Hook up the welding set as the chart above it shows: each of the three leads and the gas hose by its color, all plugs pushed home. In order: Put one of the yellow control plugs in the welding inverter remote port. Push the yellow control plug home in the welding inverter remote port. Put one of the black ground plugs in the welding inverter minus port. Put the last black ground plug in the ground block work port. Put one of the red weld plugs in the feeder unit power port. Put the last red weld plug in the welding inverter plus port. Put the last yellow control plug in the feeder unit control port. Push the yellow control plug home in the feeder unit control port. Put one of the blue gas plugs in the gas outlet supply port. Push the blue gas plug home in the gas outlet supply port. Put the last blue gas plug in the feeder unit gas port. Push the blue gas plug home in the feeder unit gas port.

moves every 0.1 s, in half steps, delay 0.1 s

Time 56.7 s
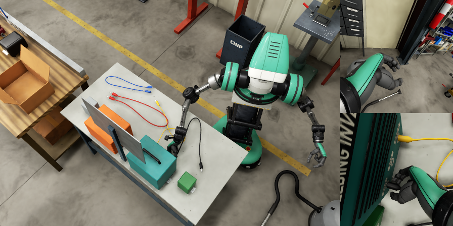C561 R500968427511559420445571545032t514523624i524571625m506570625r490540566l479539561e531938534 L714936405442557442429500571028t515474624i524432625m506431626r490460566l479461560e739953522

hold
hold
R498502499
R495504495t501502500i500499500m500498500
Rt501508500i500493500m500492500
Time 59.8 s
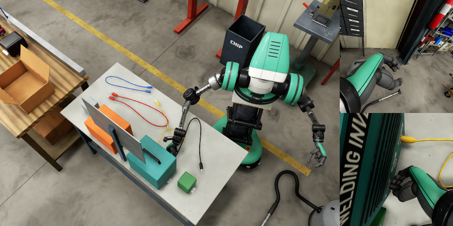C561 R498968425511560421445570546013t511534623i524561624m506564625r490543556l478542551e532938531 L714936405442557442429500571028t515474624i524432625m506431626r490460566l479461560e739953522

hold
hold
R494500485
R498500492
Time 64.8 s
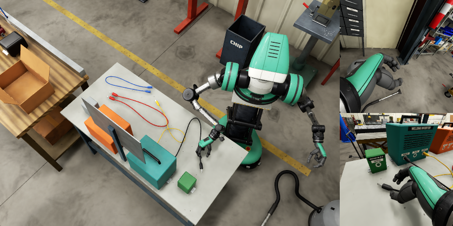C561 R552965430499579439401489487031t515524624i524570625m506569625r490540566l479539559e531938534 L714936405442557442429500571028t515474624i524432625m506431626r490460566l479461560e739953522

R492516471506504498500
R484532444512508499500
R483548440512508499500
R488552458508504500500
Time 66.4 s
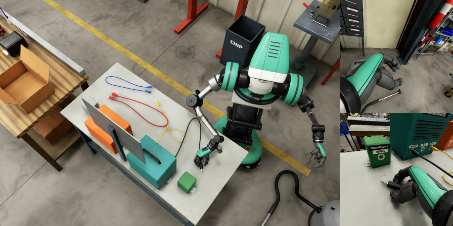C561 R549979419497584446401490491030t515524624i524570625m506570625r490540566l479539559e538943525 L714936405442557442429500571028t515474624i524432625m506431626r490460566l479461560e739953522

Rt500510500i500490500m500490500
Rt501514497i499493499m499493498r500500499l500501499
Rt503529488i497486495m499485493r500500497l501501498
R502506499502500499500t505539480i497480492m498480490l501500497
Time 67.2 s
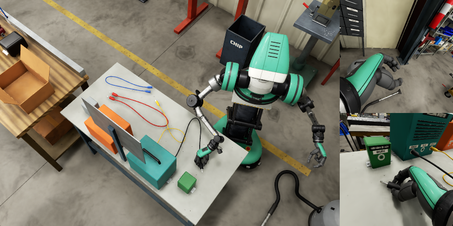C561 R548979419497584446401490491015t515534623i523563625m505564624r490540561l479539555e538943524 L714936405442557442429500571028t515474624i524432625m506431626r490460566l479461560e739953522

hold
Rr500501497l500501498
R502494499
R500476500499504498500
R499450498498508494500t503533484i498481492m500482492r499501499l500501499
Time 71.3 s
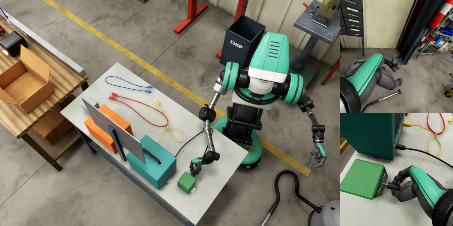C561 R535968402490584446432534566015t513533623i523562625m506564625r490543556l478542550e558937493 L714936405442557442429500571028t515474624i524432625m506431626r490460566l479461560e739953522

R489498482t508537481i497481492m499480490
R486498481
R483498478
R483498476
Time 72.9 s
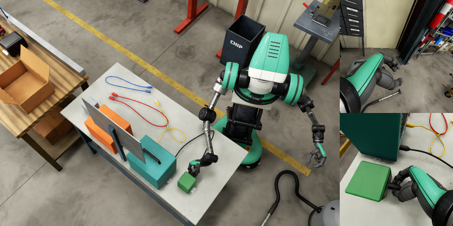C561 R532968399490584446432534566016t512533623i523563625m506565625r490543556l478542550e557934491 L714936405442557442429500571028t515474624i524432625m506431626r490460566l479461560e739953522

Rt499499500i499502500m500502500
R500500500t500498500i499502500m500502500
Rt500493500i500506500m500505500r500499501l500499501
Rt502492500i501506500r500499502l501497503
Rt503494501m500502500r500498506l500499504
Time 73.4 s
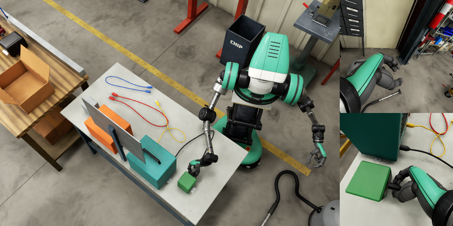C561 R532968399490583446432534565024t511529623i522567625m506569626r490543556l478542551e557934491 L714936405442557442429500571028t515474624i524432625m506431626r490460566l479461560e739953522

Ri501500500r500499504l501499506
Rt502499501i501499500r500499507l501499505
Rr500499505l501499504
Rr500499503
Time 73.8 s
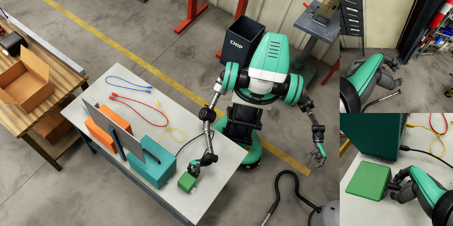C561 R532968399490583446432534565032t514523624i523570625m506571626r490541562l479539557e557934491 L714936405442557442429500571028t515474624i524432625m506431626r490460566l479461560e739953522

Rr500500502l500500501
Rr500500501l500500501
R501498502
R500486506
R500472515
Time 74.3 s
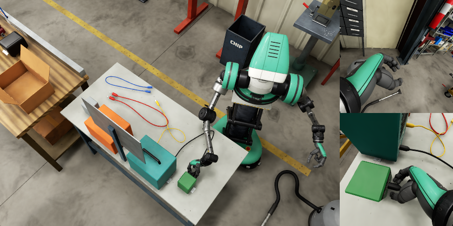C561 R532968399490583446432534565032t515523625i524570625m506571626r490540566l479539560e557934491 L714936405442557442429500571028t515474624i524432625m506431626r490460566l479461560e739953522

R502460522
R506454528
R518448541
R528444555499496502500e466510534
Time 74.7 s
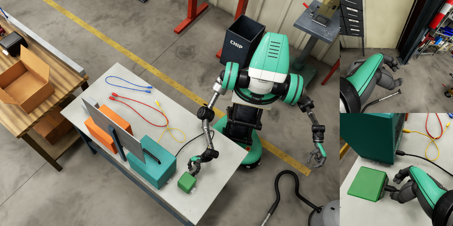C561 R533959404490583446432534565032t515523625i524570625m506571626r490540566l479539560e555935493 L714936405442557442429500571028t515474624i524432625m506431626r490460566l479461560e739953522

R522446564493488506500e429496559
R507450571491478511500e413486576
R491458571489472513500e422490586
R482464563490468515500e438494590
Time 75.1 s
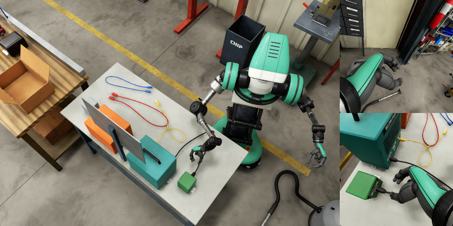C561 R536949417491580440424533556032t515523625i524570625m506571626r490540566l479539560e543935504 L714936405442557442429500571028t515474624i524432625m506431626r490460566l479461560e739953522

R479468558488466516500e443490595
R476468555486466516500
R476474556486466516500
R474476555488468516500
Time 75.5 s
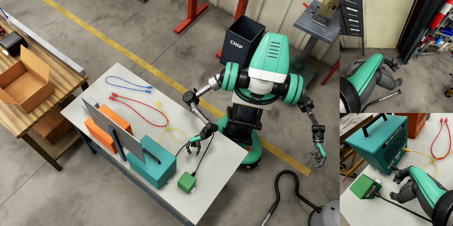C561 R532942428497573432410528534032t515523625i524570625m506571625r490540566l479539560e531933523 L714936405442557442429500571028t515474624i524432625m506431626r490460566l479461560e739953522

R475480553488470516500
R475482551488472516500
R481486545489474513500
R489490534491476511500e490430582
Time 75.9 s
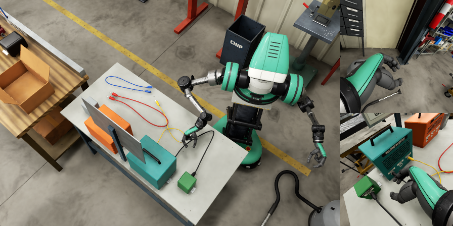C561 R527938439504567426403519512032t515523625i524570625m506571625r490540566l479539560e522922547 L714936405442557442429500571028t515474624i524432625m506431626r490460566l479461560e739953522

R493494527492478508500e512490565
R489498528494482508500e532548562
R481496536493480510500
R476496548489474513500
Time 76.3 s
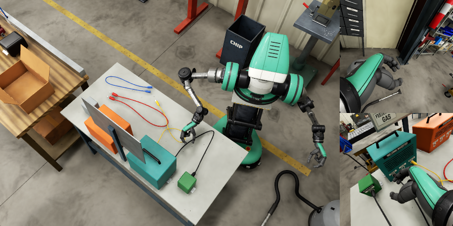C561 R526937444512563423401513496032t515523625i524570625m506571625r490540566l479539560e522917562 L714936405442557442429500571028t515474624i524432625m506431626r490460566l479461560e739953522

R473496553488472516500
R476496548488474516500
R484496533491482511500
R491498519493490506500
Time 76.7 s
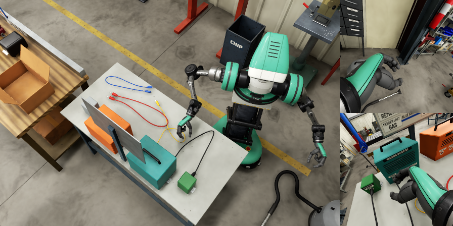C561 R521935454520558421403502476032t515523625i524570625m506571625r490540566l479539560e536929579 L714936405442557442429500571028t515474624i524432625m506431626r490460566l479461560e739953522

R496500507497494503500
hold
hold
hold
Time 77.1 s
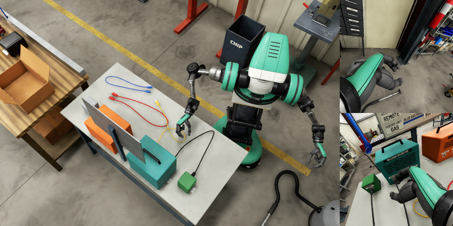C561 R520935456522557421404500473032t515523625i524570625m506571625r490540566l479539560e539930583 L714936405442557442429500571028t515474624i524432625m506431626r490460566l479461560e739953522

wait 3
R502498499
hold
hold
R500500500
hold
B500499500
B499496499
B499492497
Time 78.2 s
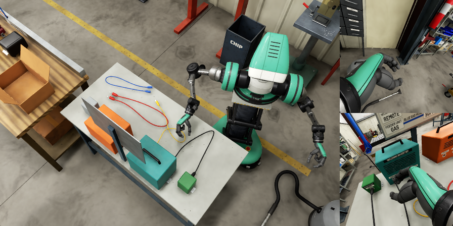C561 R520935456522557421404500473032t515523625i524570625m506571625r490540566l479539560e539930583 L714936405442557442429500571028t515474624i524432625m506431626r490460566l479461560e739953522

B498487496
B498483494
B497479493
B497476492
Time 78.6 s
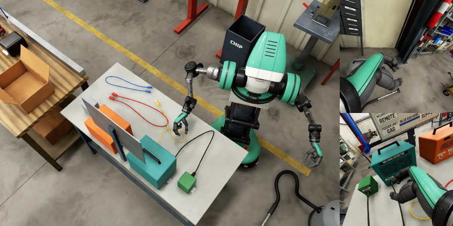C561 R514935460521557421403500474032t515523625i524570625m506571625r490540566l479539560e535930586 L707936406441557443430500572028t515474624i524432625m506431626r490460566l479461560e734953523

B496472491
B496469489
B495465488
B495462487
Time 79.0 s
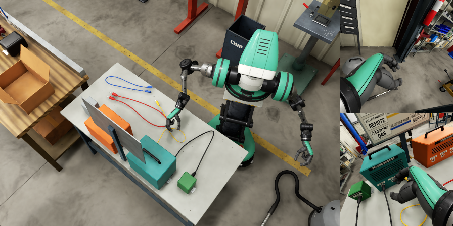C561 R501935468519557420403500477032t515523625i524570625m506571625r490540566l479539560e527930593 L693936409439557445432500574028t515474624i524432625m506431626r490460566l479461560e724953525

B494458486
B494456485
B493453484
B493451483
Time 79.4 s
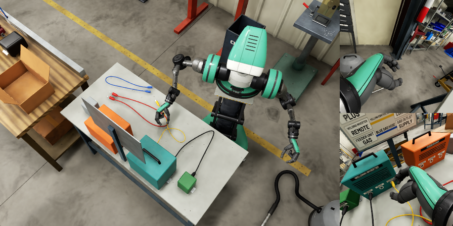C561 R482935480516557419402500481032t515523625i524570625m506571625r490540566l479539560e513930604 L671936414437557447435500576028t515474624i524432625m506431626r490460566l479461560e708953528

B493448482
B493446482
B492444481
B492443481
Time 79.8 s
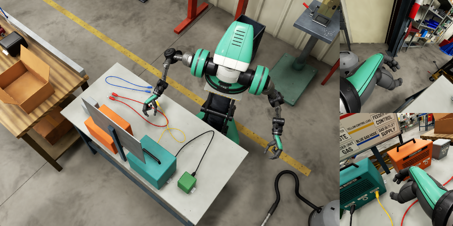C561 R460935497512557419401500486032t515523625i524570625m506571625r490540566l479539560e497930619 L645936421435557450439500579028t515474624i524432625m506431626r490460566l479461560e688953533

B491442480
B491440480
B491439479
B492439480
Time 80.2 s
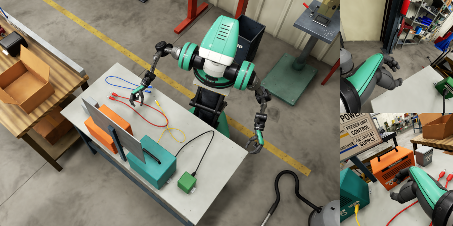C561 R436935517507557418400500491032t515523625i524570625m506571625r490540566l479539560e480930637 L616936431432557454444500583028t515474624i524432625m506431626r490460566l479461560e666953540

B491439479
B491439479
B491440479
B492440480
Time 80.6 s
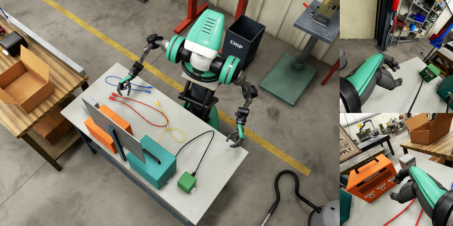C561 R411935540502557418400500497032t515523625i524570625m506571625r490540566l479539560e463930656 L587936443429557458449500586028t515474624i524432625m506431626r490460566l479461560e643953549

B492441480
B492442481
B491443481
B492445481
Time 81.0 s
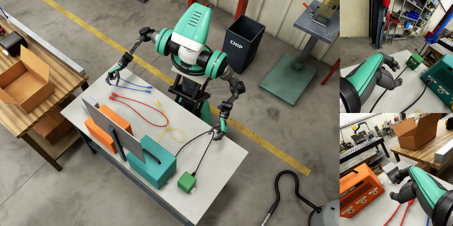C561 R390935562498557418400500503032t515523625i524570625m506571625r490540566l479539560e448930676 L559936456427557462454500589028t515474624i524432625m506431626r490460566l479461560e621953559

B492447482
B493449483
B493451483
B494454484
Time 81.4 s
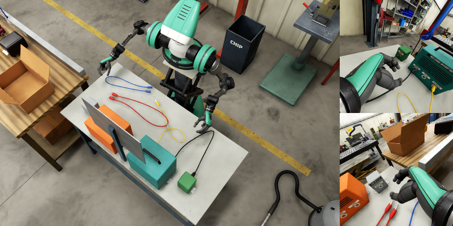C561 R371935584493557418400500508032t515523625i524570625m506571625r490540566l479539560e435930695 L535936469425557466458500591028t515474624i524432625m506431626r490460566l479461560e602953569

B494457485
B494459487
B495463487
B496466489
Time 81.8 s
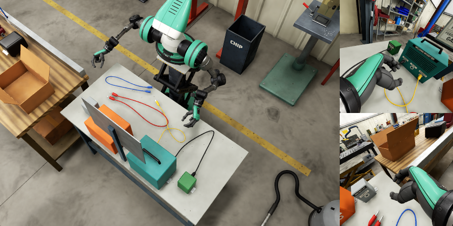C561 R357935602490557419401500512032t515523625i524570625m506571625r490540566l479539560e425930711 L517936481424557469462500593028t515474624i524432625m506431626r490460566l479461560e586953578

B496470489
B496473491
B497477492
B498480494
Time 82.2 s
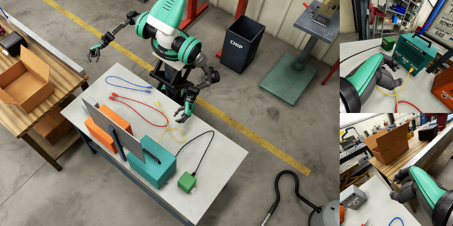C561 R348935615488557419401500515032t515523625i524570625m506571625r490540566l479539560e419930722 L504936489423557471465500594028t515474624i524432625m506431626r490460566l479461560e576953584

B498484495
B498489496
B499493497
hold
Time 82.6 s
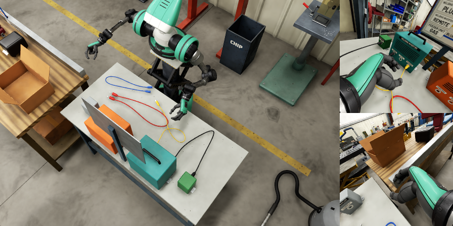C561 R343935622487557419401500516032t515523625i524570625m506571626r490540566l479539560e415930728 L497936493423557472466500594028t515474624i524432625m506431626r490460566l479461560e570953588

hold
hold
L476502515499508496500
L448504535496518493500t500501500
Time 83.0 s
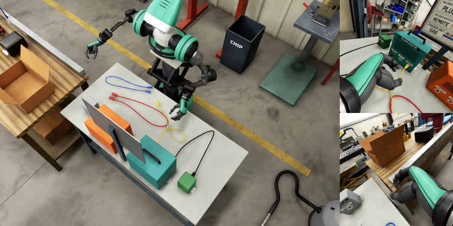C561 R344935622486557419401500516032t515523625i524570625m506571625r490540566l479539560e415930729 L497936493423557473467500594028t515474624i524432625m506431626r490460566l479461560e569953589

L423506548495526491500
L410510554495532488500
L405512558494534487500e500488460
L404512560494534487500i500499500e498486454
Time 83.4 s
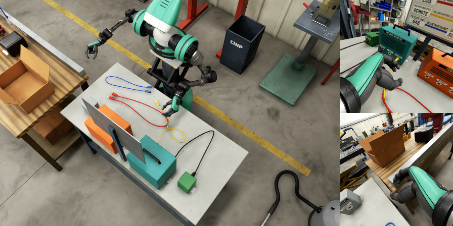C561 R343935622486557419401500516032t515523625i524570625m506571625r490540566l479539560e415930729 L480938504423562486485505599029t515475624i524432625m506431626r490460566l479461560e569952585

L404512560495532488500
L404514560495532488500
L404518560495530488500
L404520560495528491500m500499500
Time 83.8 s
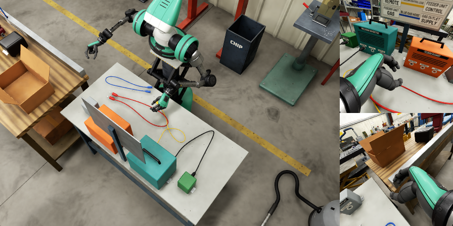C561 R344935622486557419401500516032t515523625i524570625m506571625r490540566l479539560e415930729 L461941516427569500508509599029t515475624i524431625m506431626r490460566l479461560e567951575

L404522560495524491500
L405526561496524493500
L405528561496522493500
L405530558496520493500
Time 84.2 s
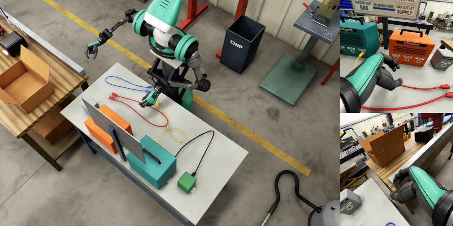C561 R343935622486557419401500517032t515523625i524570625m506571625r490540566l479539560e415930729 L441946528433573510526511596030t515475624i524431625m506431626r490460566l479461560e555953568

L405532558498516494500e423518490
L408536559498516494500
L408538559498514494500
L408540559499512496500
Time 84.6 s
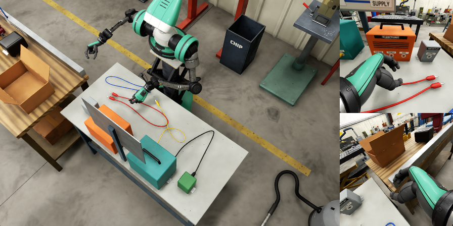C561 R343935622486557419401500517032t515523625i524570625m506571625r490540566l479539560e415930729 L422953540438577516538511592030t515475624i524431625m506430626r490460566l479461560e540957565

L408540559499510496500
L411540559499510496500
L418536552499510498500
L430532545499508498500e445500513
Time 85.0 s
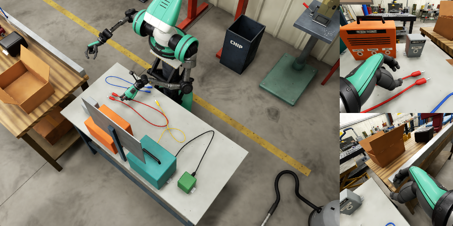C561 R343935622486557419401500517032t515523625i524570625m506571625r490540566l479539560e415930729 L404961552442579520546511588030t515475624i524431625m506430626r490460566l479461560e524959569

L452522531e463494500
L470514518500502500500e478492493
L488506508500502500500
L497502503
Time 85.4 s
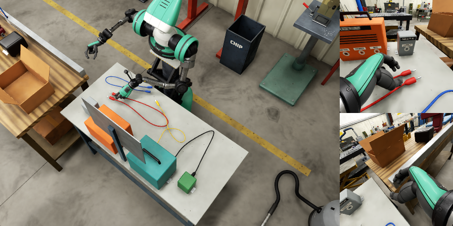C561 R343935622486557419401500516032t515523625i524570625m506571625r490540566l479539560e415930729 L394965558443579522549511587030t515475624i524431625m506430626r490460566l479461560e515959569

hold
hold
L470510496499496496500e470484484
L444522496496494490500e441468469
L434532494495492488500e434464473
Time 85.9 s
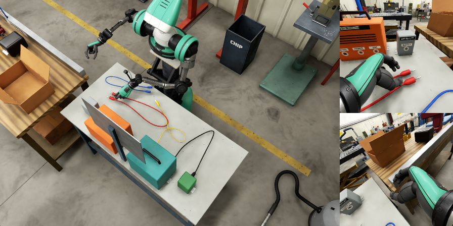C561 R344935622486557419401500516032t515523625i524570625m506571625r490540566l479539560e415930729 L393966558444580521548511587030t515475624i524431625m506430626r490460566l479461560e513958568

L447538493496494490500e445476492
L469536498498496494500e468490506
L490530504
L501524504
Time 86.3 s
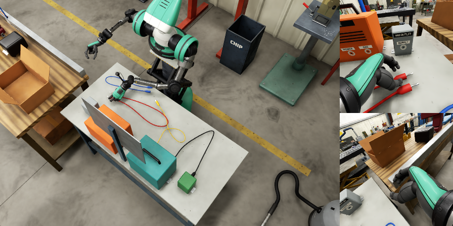C561 R343935622486557419401500517032t515523625i524570625m506571625r490540566l479539560e415930729 L382974557449584517546509589030t515475624i524431625m506430626r490460566l479461560e502952565

L503522503
L503520503
L503518503
L501512502
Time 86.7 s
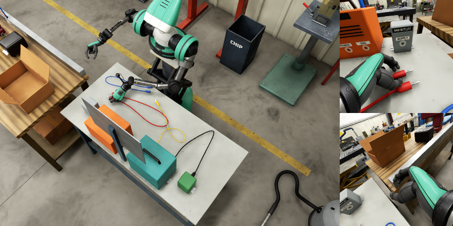C561 R344935622486557419401500516032t515523625i524570625m506571625r490540566l479539560e415930729 L382978558449584517545510589030t515475624i524431625m506430626r490460566l479461560e503953567

hold
hold
L500502500
Lt500499500i500502500m500503499
Lt500493500i500508500m500509500
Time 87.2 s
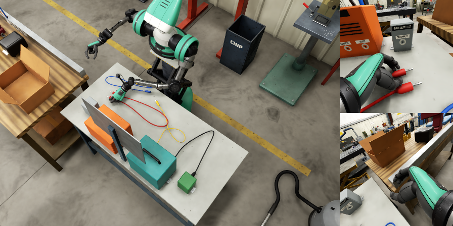C561 R344935622486557419401500516032t515523625i524570625m506571625r490540566l479539560e415930729 L382980558449584517545510589030t515475624i524431625m506430625r490460566l479461560e503954567

Lt500494499i499503500m500503499
Lt502477493i498510497m500510496r500499498l500500498
Lt504464484i497517494m499518492r500500497
Lt504466484i498519493m499519492r500500497l501500497
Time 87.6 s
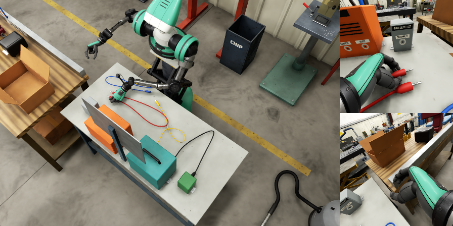C561 R343935622486557419401500516032t515523625i524570625m506571625r490540566l479539560e415930729 L382980558449584517545510589017t515468623i523436625m506435624r490460565l479461559e503954567

Lt503475490i499515495m499515494r500500497
Lt503472487i498516494m499516493r500500497l501500497
Lt503473488i498515495m499515494r500500497
Lt503472487m499516493r500500497l500500498
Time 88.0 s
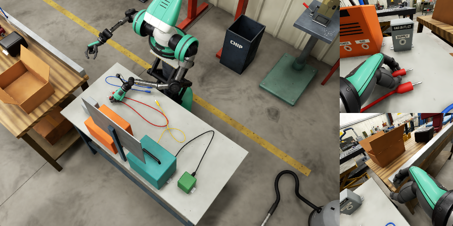C561 R343935622486557419401500516032t515523625i524570625m506571625r490540566l479539560e415930729 L382980558449584517545510589015t515467623i524437625m506436624r490460562l479461556e503954567

Lt504468484i498517493m499518492r500499497l500500498
L502498499t504465482i497519492m499519491l500500498
L507482496503496500500t504468484i497518493m499518492r500499498l500499498
L516460494507492502500t502475489i497513495m498514494r500499498l500499498
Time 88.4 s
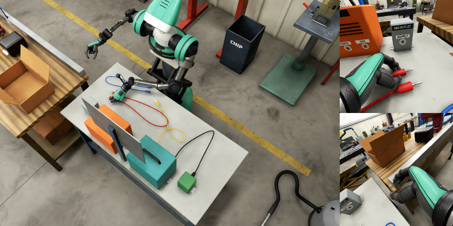C561 R343935622486557419401500516032t515523625i524570625m506571626r490540566l479539560e415930729 L382980558449584517545510589015t516466623i524437625m507436624r490459558l479461553e503954567

L526440488510486502500t502476490
L535434483513482502500r499499499l500499499e513490475
L543440479517476504500t503472487i498515494m499516493r499499499e518488466
L550452475521472503500t504468485i498517494m500517492r499498499e523496478
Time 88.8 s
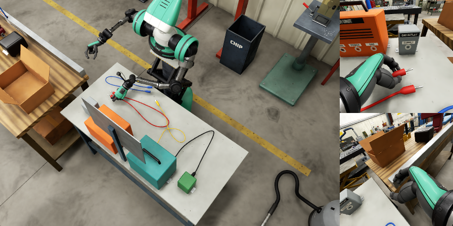C561 R343935622486557419401500516032t515523625i524570625m506571625r490540566l479539560e415930729 L387970556446582517537505593015t515467623i523437625m506436625r490458556l478459551e506954565

L553470475524470503500t505465482i498519493m500519491l500499500e526508499
L554480477525468505500e526512509
L554488477524468503500
L554490477524468503500
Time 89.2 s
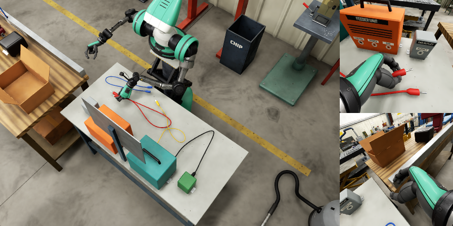C561 R343935622486557419401500516032t515523625i524570625m506571625r490540566l479539560e415930729 L397962551440578518517491598015t515466623i524437625m507436625r490457556l478458551e511954563

L551490477522468504500
L551492477522468504500
L551494477524468503500
L551496477524468503500
